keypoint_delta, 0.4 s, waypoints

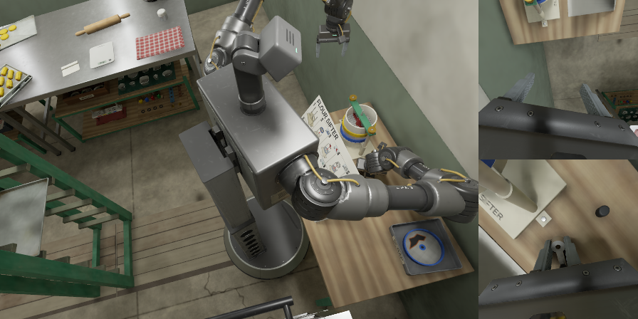R 379 1137 523, 10 94 32, 95 0 -30, 23. L 251 842 923, 0 100 0, -99 0 11, 89. Base. Camera 1154, -13 87 47, 99 15 0

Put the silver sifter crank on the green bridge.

R500492500522500494478500508 L500500500 B500500500
